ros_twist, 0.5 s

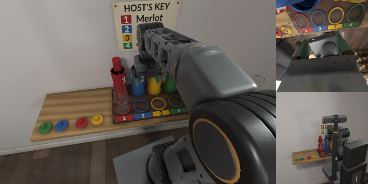R 350 -30 212, -1 0 -100, -16 -99 0, 77. Base. Camera 11 139 592, 59 -23 -77, -36 -93 0

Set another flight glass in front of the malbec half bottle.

twist: {linear: {x: -0.062, y: -0.231, z: -0.007}, angular: {x: 0.00, y: 0.00, z: -0.65}}
gripper: {position: 0.077}
cmd_vel: {linear: {x: 0.000, y: 0.000}, angular: {z: 0.000}}
